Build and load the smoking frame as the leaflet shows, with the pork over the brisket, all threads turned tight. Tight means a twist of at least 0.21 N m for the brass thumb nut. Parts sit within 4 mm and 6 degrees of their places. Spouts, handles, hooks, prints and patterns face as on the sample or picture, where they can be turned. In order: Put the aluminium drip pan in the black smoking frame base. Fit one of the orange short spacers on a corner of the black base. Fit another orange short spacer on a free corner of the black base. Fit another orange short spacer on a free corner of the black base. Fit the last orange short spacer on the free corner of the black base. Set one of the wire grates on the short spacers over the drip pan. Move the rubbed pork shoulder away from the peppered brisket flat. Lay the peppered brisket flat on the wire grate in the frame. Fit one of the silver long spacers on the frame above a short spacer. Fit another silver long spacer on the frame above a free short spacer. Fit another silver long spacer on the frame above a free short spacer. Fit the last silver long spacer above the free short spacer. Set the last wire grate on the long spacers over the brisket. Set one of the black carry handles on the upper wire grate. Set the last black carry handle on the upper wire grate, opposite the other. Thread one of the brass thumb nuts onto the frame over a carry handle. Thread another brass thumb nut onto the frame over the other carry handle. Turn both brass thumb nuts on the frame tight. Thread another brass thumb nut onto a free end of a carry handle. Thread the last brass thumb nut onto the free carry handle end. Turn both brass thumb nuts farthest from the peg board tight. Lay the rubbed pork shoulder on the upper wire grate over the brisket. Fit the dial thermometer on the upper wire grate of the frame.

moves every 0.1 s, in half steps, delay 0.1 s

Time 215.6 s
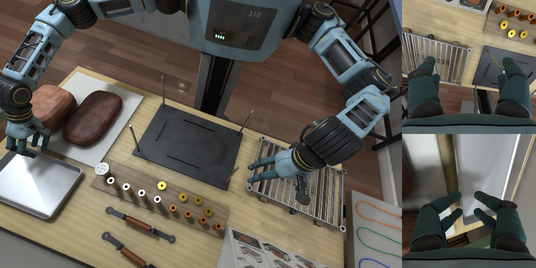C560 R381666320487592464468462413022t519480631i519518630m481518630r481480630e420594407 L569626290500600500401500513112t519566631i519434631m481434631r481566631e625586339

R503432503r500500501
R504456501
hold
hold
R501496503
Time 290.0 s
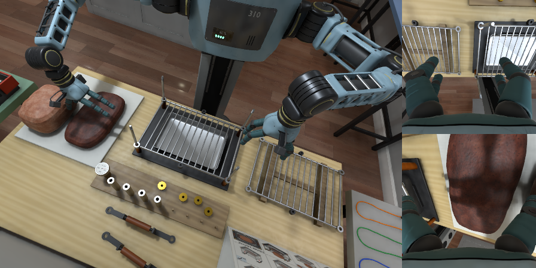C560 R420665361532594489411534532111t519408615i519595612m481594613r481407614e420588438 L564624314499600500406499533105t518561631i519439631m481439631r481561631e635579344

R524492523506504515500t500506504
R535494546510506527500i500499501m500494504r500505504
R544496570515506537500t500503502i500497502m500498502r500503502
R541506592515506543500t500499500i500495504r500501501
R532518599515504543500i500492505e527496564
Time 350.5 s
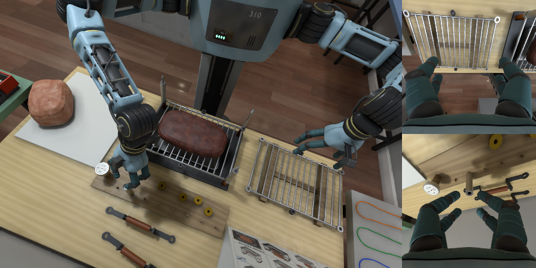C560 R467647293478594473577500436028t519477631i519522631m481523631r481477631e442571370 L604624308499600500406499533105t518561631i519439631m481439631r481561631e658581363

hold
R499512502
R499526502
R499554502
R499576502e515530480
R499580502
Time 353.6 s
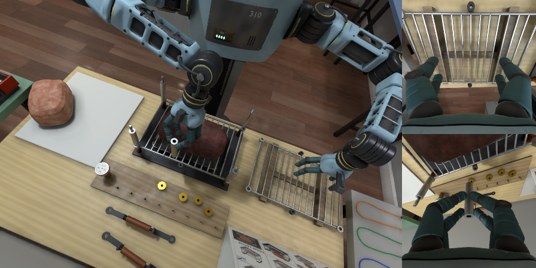C560 R506625319479594472580500440002t519489629i519508628m481515631r481485631e452555369 L620653301500600500408500538105t518561631i519439631m481439631r481561631e660588366

R609438578501466498500e546462494
R610446581501456498500
R612452582501448498500
R613460584500438500500
R615466585500430500500
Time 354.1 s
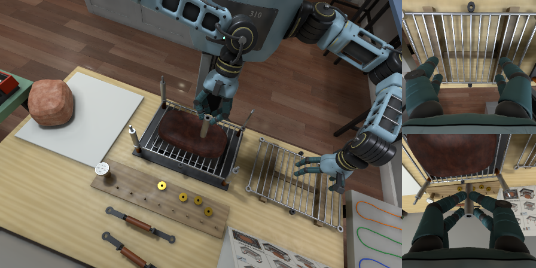C560 R527615333488594467594500465002t519489629i519508628m481515631r481485631e461548368 L620653301500600499408500538105t518561631i519439631m481439631r481561631e660588366

R617474585500422500500e554484489
R617478585501418498500
R619482586501414498500
R617482585501414498500
R608486580501418498500
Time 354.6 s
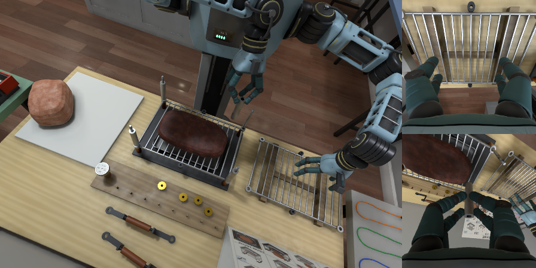C560 R550610349505594465599500516002t519489629i519508628m481515631r481485631e472546366 L620653301500600499408500538105t518561631i519439631m481439631r481561631e660589366

R596490572501426498500
R570502555501444498500
R547512537501464498500
R523514520501480498500
hold
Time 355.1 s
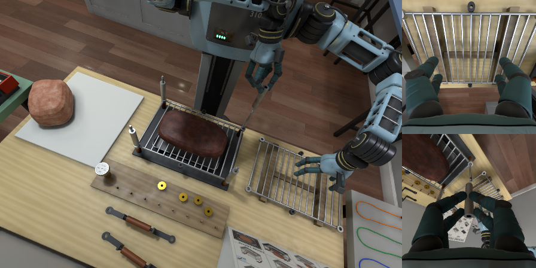C560 R564611358517594470587500549002t519489629i519508628m481515631r481485631e480548363 L620653301500600499408500538105t518561631i519439631m481439631r481561631e660589366

hold
hold
hold
R499508502502500501500e504498501
R498516499
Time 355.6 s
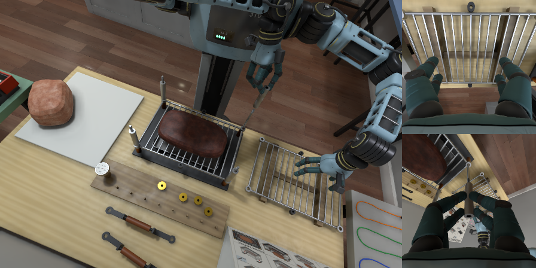C560 R564612359518594470586500551002t519489629i519508628m481515631r481485631e480549362 L620653301500600499408500538105t518561631i519439631m481439631r481561631e660589366

R499524497501500503500
R498524499
R497522501
R497518501
R497512503
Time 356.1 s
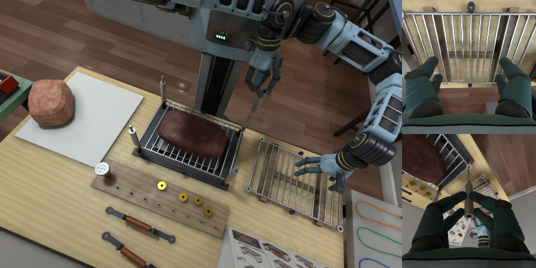C560 R564616358517594471586500551002t519489629i519508628m481515631r481485631e481550362 L620653301500600499408500538105t518561631i519439631m481439631r481561631e660589366

hold
R499502504
hold
hold
hold
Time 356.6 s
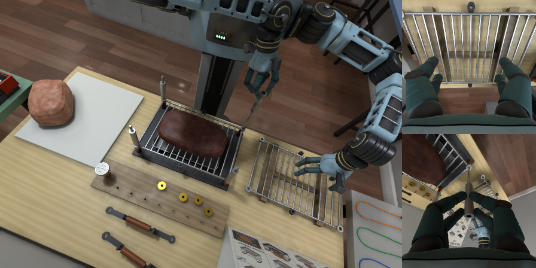C560 R564617358517594471586500551002t519489629i519508628m481515631r481485631e481550362 L620653301500600499408500538105t518561631i519439631m481439631r481561631e660589366

hold
hold
R497498503
hold
hold
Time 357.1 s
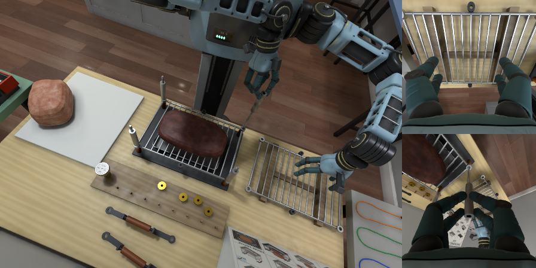C560 R564617358517594471586500551002t519489629i519508628m481515631r481485631e481550362 L620653301500600499408500538105t518561631i519439631m481439631r481561631e660589366

R497510503
R497526503
R497556503
R497584503
R497606503
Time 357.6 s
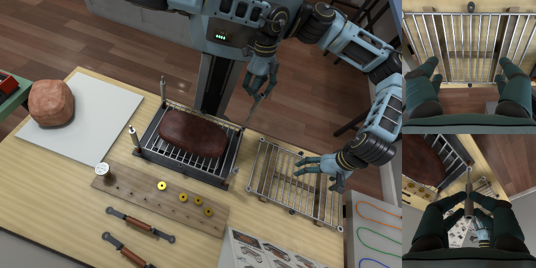C560 R564624358517594471586500551002t519489629i519508628m481515631r481485631e482552360 L620653301500600499408500538105t518561631i519439631m481439631r481561631e660589366

R497614501e530540479
R497608503e532540481
R496596505e530534485
R498572506
R499548504i500501500
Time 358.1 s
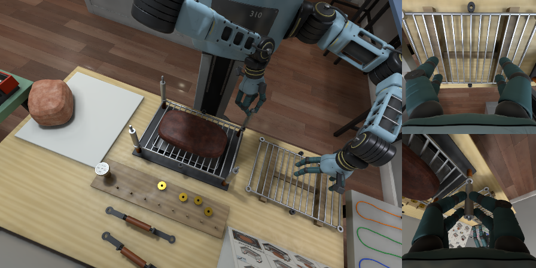C560 R564645358517594471586500551002t519489629i519508628m481515631r481485631e488559357 L620653301500600499408500538105t518561631i519439631m481439631r481561631e660588366

Rt500497501i500504501m500496498r500504498
Rt500492501i500510502m500503499r500498499
R497500503t500489501i500513502m500507500r500494500
Rt500492501i500511502m500507500r500493500
Rm500505501
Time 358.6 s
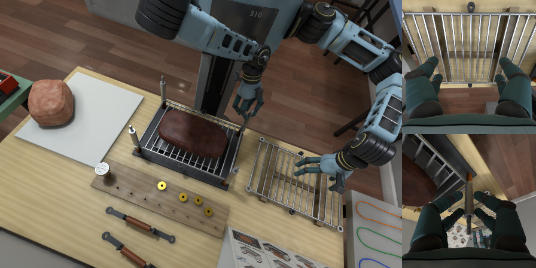C560 R564647358517594471586500551023t519479630i519519630m481521631r481480631e489561356 L620653301500600499408500538105t518561631i519439631m481439631r481561631e660588366

hold
Rr500499500
Rt500499500
R499498504 L499500502
R494484511 L499510504
R488466517500502500500 L499526508
R478430520 L499556515
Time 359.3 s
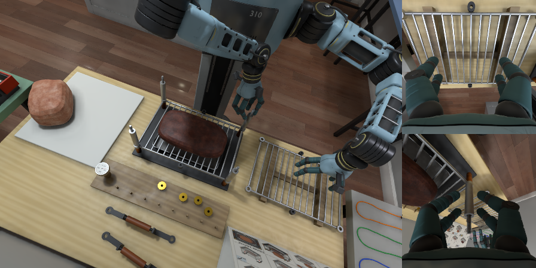C560 R563645359517594471586500551028t519477631i519522631m481523631r481477631e488560357 L620654301500600499408500538105t518561631i519439631m481439631r481561631e660589366

R471398518502504501500 L501582522
R466372514504506501500 L501604523
R463358509504508501500 L501612523500500500500
R462350506505508504500e437448538 L500600519
R460348506505508504500e440452541 L500578513
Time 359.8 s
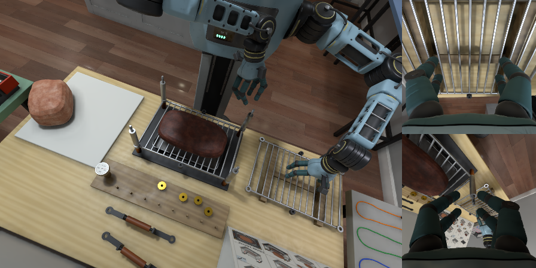C560 R558623361515595472588500547028t519477631i519522631m481523631r481477631e477551361 L620673304500600500408500538105t518561631i519439631m481439631r481561631e659594366

R449352506507510504500e437458544 L499550508
R434362508507514504500e430468544 L501528504t500495500i500506500m500505500r500495500
R406386509511520506500e415482546 L499514504
R383414509515526507500e400496547 Lt500496500i500505500m500505500r500495500
R362446509517530506500e388514551 Lt500499500m500501500r500498500
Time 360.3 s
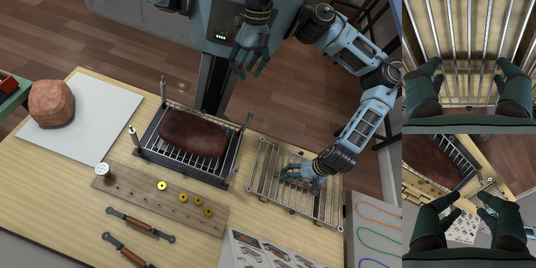C560 R544598362510596476592500538028t519477631i519522631m481523631r481477631e462545370 L620679305500600500408500538099t518557631i519443630m481443631r481558631e659596365

R351470509519532506500e382528558 Lt500486502i500522503m500521503r500479503
R345482509521534507500e381540566 Lt500473502i500542500m500541500r500460500
R343486511521536507500e385548573 Lt500469500i500549496m500548496r500453497
R343482511522536505500e392552582 Lt500471501i500545497m500544498r500456498
R344478511522534505500e401554587 Lt500473501i500542498m500541498r500459498
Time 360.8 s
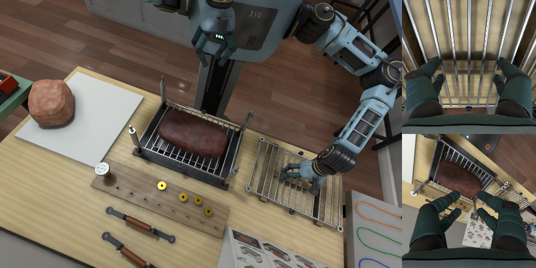C560 R515594363504599487598499517028t519477631i519522631m481523631r481477631e439552383 L620679305500600500408500538094t518555631i519445631m481445631r481555631e659596365

R347476510522534505500e413556589 Lt500475501i500540499m500539499r500462499
R353476510520532504500e429554586 Lt500477501i500538499m500537499r500463499
R377480509516528503500e451544572 Li500537500m500536500r500465500
R407484507514522503500 Lt500478501i500536500m500535500r500466500
R443490506 Li500535500m500534500
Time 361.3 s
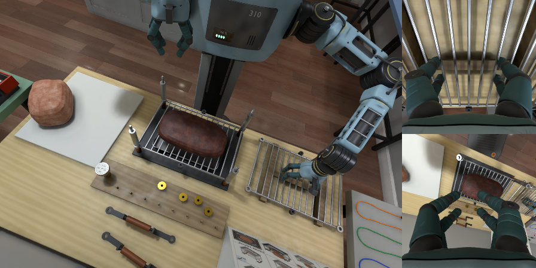C560 R488589365501600499600499497028t519477631i519522631m481523631r481477631e426562398 L620679305500600500408500538095t518555631i519444631m481444631r481555631e659596365

Lt500479501r500467500
Li500534500m500533500
hold
Lt500480502i500533501m500532501r500468501
hold
Li500532501m500531501r500470501
Li500533501m500532501r500469501
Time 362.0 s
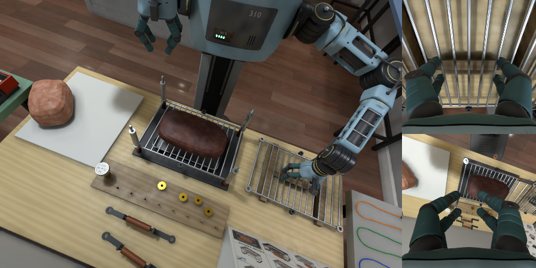C560 R486589365500600500600500495028t519477631i519522631m481523631r481477631e425563400 L620679305500600500408500538095t518555631i519444631m481444631r481555631e659596365

R502500501
Lr500468501
hold
Li500534500m500533500
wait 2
R499508489499496502500t500498500i500503500m500502500r500498500 L499486502
R497520472499490504500 L499466502
R494540443499480508500 L492432504
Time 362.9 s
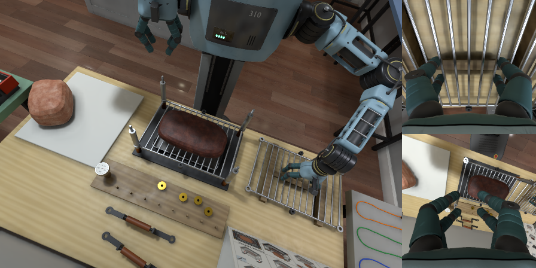C560 R486590364499600500600501496032t519476631i519524631m481524631r481476631e425563399 L620678305500600500408500538095t518555631i519444631m481444631r481555631e659596366

R491556419498470512500 L484396505
R489570401497462514500 L475372511500498500500t500478501i500535500m500534500r500467500e513460511
R486578390497458516500e525514439 L468354513
R486582384496456518500e527516437 L466348514
R485584381494456517500e531516439 L463348515
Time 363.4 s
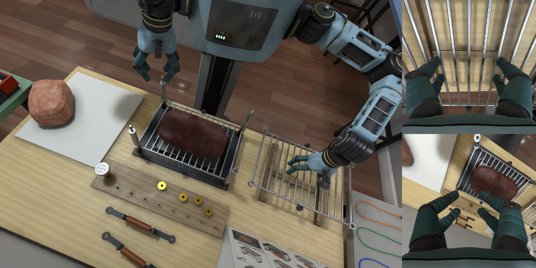C560 R484602345491600499598509519033t519475631i519525631m481525631r481475631e429566389 L616656306500600499407500537095t518555631i519444631m481444631r481555631e661589368

R486586379492456516500 L456352519
R486586379491456516500 L446358522500498500500t500479501i500534500m500533500r500468500
R486586379489454515500 L427368528
R485584381488454517500 L410382535
R485584381488454517500e535526451 L394404540t500480502i500533501m500532501r500469501
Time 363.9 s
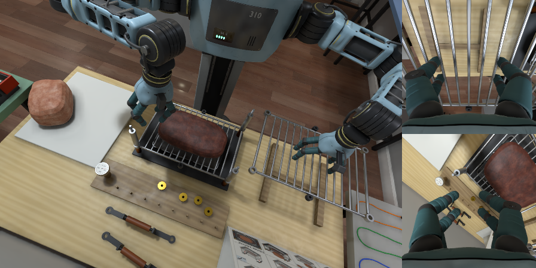C560 R482619321482598492587520546033t519475631i519525631m481525631r481475631e435570378 L606631310500600499407500536095t518555631i519444631m481444631r481555631e659583365

R485584381487454515500e540524450 L381424547502498501500
R486584379487456515500 L370448549
R484584379485454514500 L365466552
R484584379483454513500 L360482554t500478501i500536499m500534500r500467500
R484584379484454511500 L360490554m500535500r500466500e417486434
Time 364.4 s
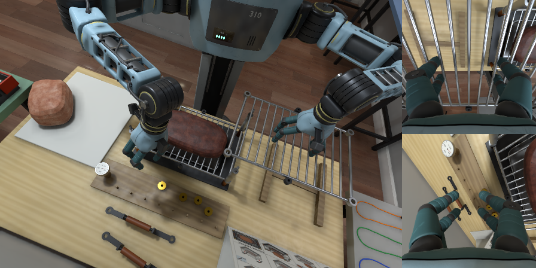C560 R479636295477595478566532568033t519475631i519525631m481525631r481475631e443576369 L579621319500600500406500535095t518555631i519444631m481444632r481555631e649580353

R485584381482456511500 L357494556499498502500e406486435
R485582381482456511500 L359496556i500536500e396482440
R486580384482456509500 L360496554i500535500m500534500
R486576390482458509500 L360496554
R489562408483464507500 L358496554
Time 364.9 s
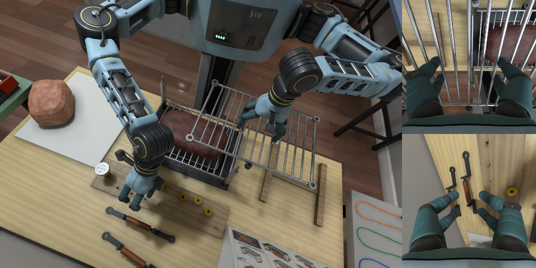C560 R476651275480591465545541580033t519475631i519525631m481525631r481475631e453585361 L555621328500600500406501535095t518555631i519444631m481444631r481555631e630577342

R491546432485472506500 L358496554i500534500r500467500
R494526460 L359500556499498502500
L361506555
R500502494 L367516552
L379528548
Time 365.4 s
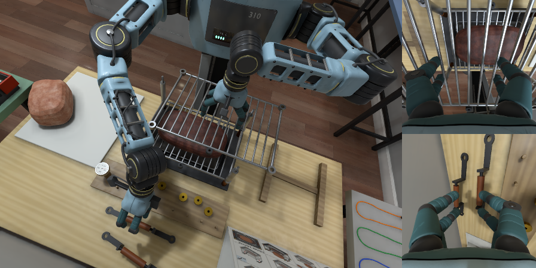C560 R475657265482589457534546582033t519475631i519525631m481525631r481475631e457590359 L528623337501600500406501534095t518555631i519444631m481444631r481555631e604575337

L408536537
L441538525
L470526513
L489514507m500533500r500468500
hold
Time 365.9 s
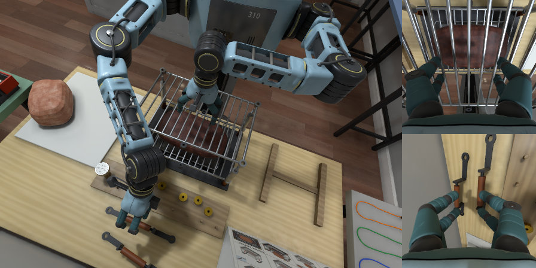C560 R475657265482588457534547582033t519475631i519525631m481525631r481475631e458590359 L516629342500600499406500534095t518555631i519444631m481444631r481555631e592578337

hold
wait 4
L504496501
R504496506 L506496502
hold
hold
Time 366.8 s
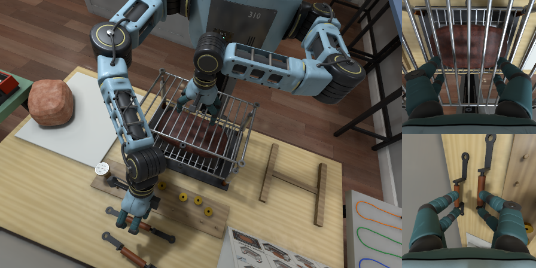C560 R475657265482588457534547582033t519475631i519525631m481525631r481475631e457590359 L516629342500600499406500534095t518555631i519444631m481444631r481555631e593578337

hold
R501498503
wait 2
L501504503502498501500
L501514503
L502520501
L502522501
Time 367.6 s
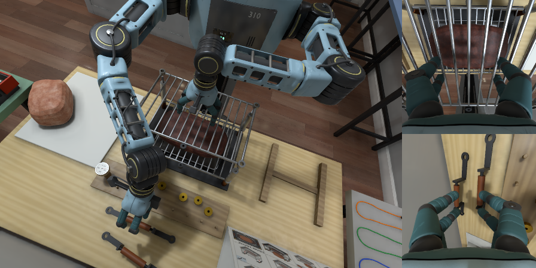C560 R475657265482588457534547582033t519475631i519525631m481525631r481475631e457590359 L516631342500600500406499533095t518555631i519444631m481444631r481555631e593579337

L502520501
L501516503
L501510503
L501504503499500502500
hold
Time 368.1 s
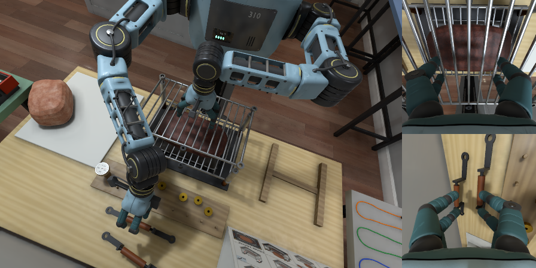C560 R475657265482588457534547582033t519475631i519525631m481525631r481475631e457590359 L516635342500600500406500533095t518555631i519444631m481444631r481555631e592581337

hold
hold
L503502503
L503512503
L503524503
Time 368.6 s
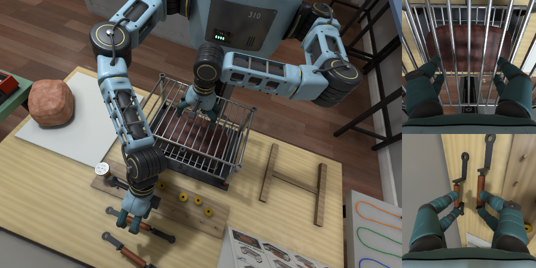C560 R475657265482588457534547582033t519475631i519525631m481525631r481475631e457590359 L516636342499600500406499533095t518555631i519444631m481444631r481555631e593581337

L501530503t500479502i500533501m500532501r500469501
L501528503
L501524503t500484502i500525502m500524502r500477502
Lt500495501i500508501m500508501r500492501
Lt500501500i500499500m500499500r500501500
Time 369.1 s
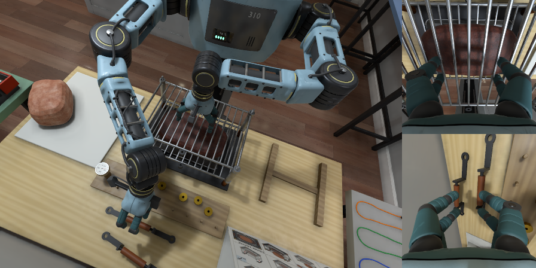C560 R475657265482588457534547582033t519475631i519525631m481525631r481475631e457590359 L516642342499600500406499533096t518556631i519444631m481444631r481556631e593584337

L503498503t500503500i500497500m500497500r500503500
Lt500504500i500496500m500496500r500504500
hold
Lt500502500i500499500m500499500
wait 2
R502514501
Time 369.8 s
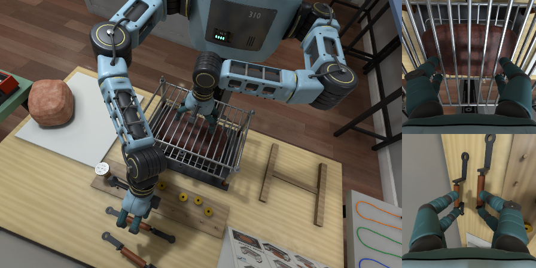C560 R475657265482588457534547582033t519475631i519525631m481525631r481475631e457590359 L516641342499600500406499533106t518561631i519439631m481439631r481561631e593584337

R502534501e516512497
R502568501500498500500
R500590500
R500588500
R502568501t500506500i500494500m500493500r500505500
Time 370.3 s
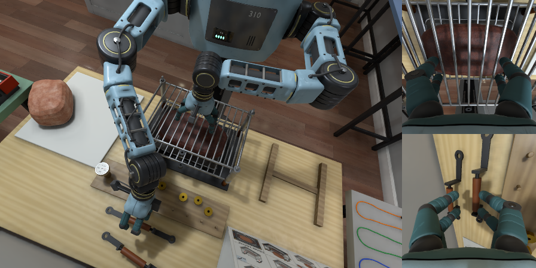C560 R475670265483589457533546582033t519475631i519525631m481525631r481475631e462596358 L516641342499600500406499533106t518561631i519439631m481439631r481561631e593583337

R503540503t500512500i500488500m500487500r500511500
R501520503t500511500i500488500r500511500
Rt500502499i500496499m500495498r500504499
Rt500506498i500491497m500490496r500509497
R501502503t500511495i500484493m500484492r500516493 Lr500501500
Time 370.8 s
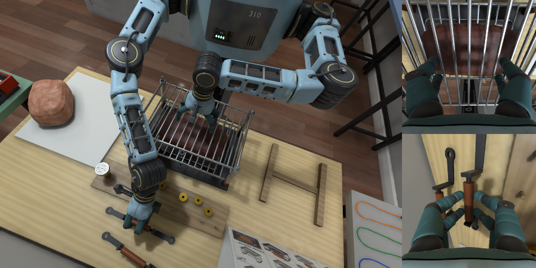C560 R475674265483588457533547582014t519484631i519515631m481514631r481484631e464599358 L516641342499600500406499533106t518561631i519439631m481439631r481561631e593583337

Rt500513495i500482492m500482492r500519492
hold
Rm500483493r500517493
Ri500484493
hold
R501498504 L502496501
R501484504 L502482501
R499466508 L502464501
R500434519 L510442501
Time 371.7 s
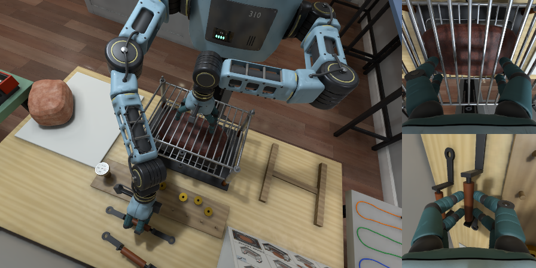C560 R475673265483588457533547582012t519486630i519514630m481513630r481485630e463598358 L516640342499600500406499533106t518561631i519439631m481439631r481562631e593583337

R503404537 L525426500
R501382553e425428530 L559434494
R502372564e425422534 L595450487
R502368570 L626468483
R504368571 L644476479
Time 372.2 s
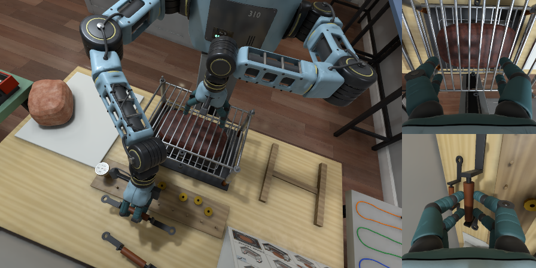C560 R475651275483588456533547582012t519486630i519514630m481514630r481485630e449586363 L530628340498600500406498533106t518561631i519439631m481439631r481562631e605578336

R503368573 L653480477
R502370575502504501500 L655480478
R500374582502510501500 L652480479
R501382591502520501500 L645480481
R503398604502534501500e472452539 L623484484
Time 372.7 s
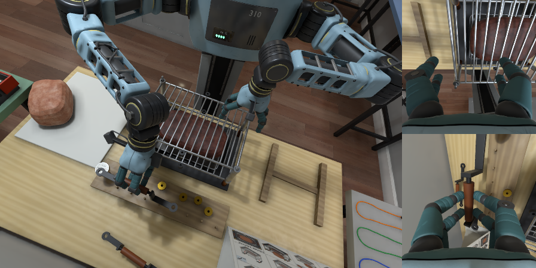C560 R475629288481588457536547580012t519486630i519514630m481514630r481485630e439575372 L555625335498600500406498533106t518561631i519439631m481439631r481562631e632578343

R503416617502550501500e478458535 L592488489
R503440630502566501500e484464528 L557494494
R502460638503580499500e492474518
R501478642503590499500e496480511
R502488644502596501500e500482506
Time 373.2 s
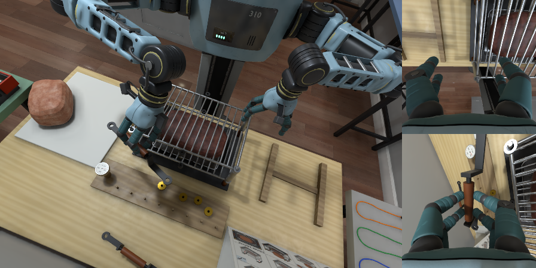C560 R475618312466589468566546559012t519486630i519514630m481514630r481485630e435569378 L567623334499600500406499533106t518561631i519439631m481439631r481562631e642579348

R502494644502600501500e506468506
R502496644502602501500e509452511
R502496646502602501500e509436522
R500498645502600501500e507434530 L501498503
R501498637502596501500e500450532
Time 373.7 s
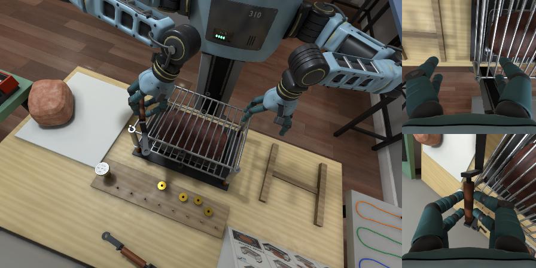C560 R476617339454589494589546508012t519486630i519514630m481514630r481485630e436560382 L567623334499600500406499533106t518561631i519439631m481439631r481562631e642579348

R499500622502586501500e492472529
R499510590502564501500
R499518559503542499500
R500518532
R501512515
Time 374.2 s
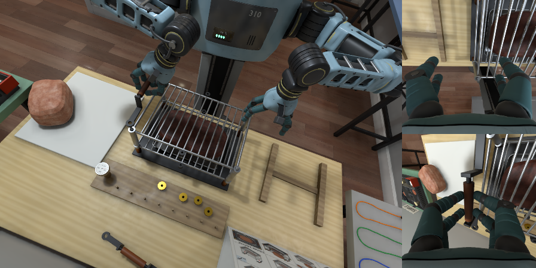C560 R475620356456589513585546472012t519486630i519514630m481514630r481485630e434557386 L567623334499600500406499533106t518561631i519439631m481439631r481562631e642579348

R502504507502504501500
hold
hold
hold
hold
hold
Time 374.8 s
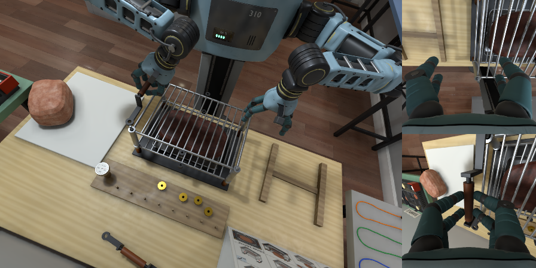C560 R475620356456589515584546471012t519486630i519514630m481514630r481485630e434558385 L567623334499600500406499533106t518561631i519439631m481439631r481562631e642579348

R499500502 L499500502
hold
hold
R499500502
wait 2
R500506500
R501512498499500497500
R499518497
R500520500
R499520502
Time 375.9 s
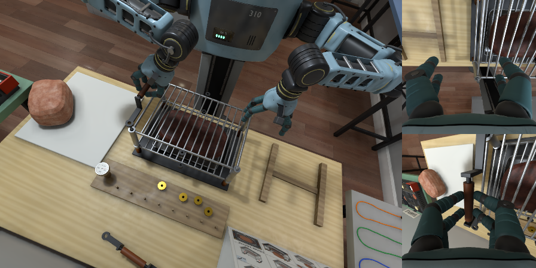C560 R475622356457589515584545471012t519486630i519514630m481514630r481485630e434559385 L567623334499600500406499533106t518561631i519439631m481439631r481562631e642579348

R501516503
R501510503
hold
hold
hold
